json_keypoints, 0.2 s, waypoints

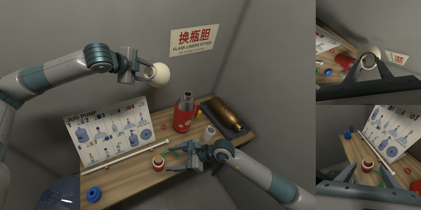R 414 -14 116, 7 76 -65, 100 -9 0, 89. L 670 113 433, 69 -44 -58, 62 -4 78, 56. Base. Camera 136 10 765, 70 8 -71, 12 -99 0
{"right": {"points": [406.0, -104.5, 193.6, 360.1, -8.6, 115.8, 468.4, -18.6, 115.6]}, "left": {"points": [586.8, 165.3, 502.0, 693.4, 110.9, 462.8, 645.8, 114.2, 403.1]}, "base": [0.0, 0.0, 0.000]}

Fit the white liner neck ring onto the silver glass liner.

{"right": {"points": [406.6, -91.9, 183.3, 360.7, 4.0, 105.5, 468.9, -6.0, 105.3]}, "left": {"points": [586.5, 165.3, 502.1, 690.1, 111.1, 459.3, 648.7, 113.9, 407.3]}}
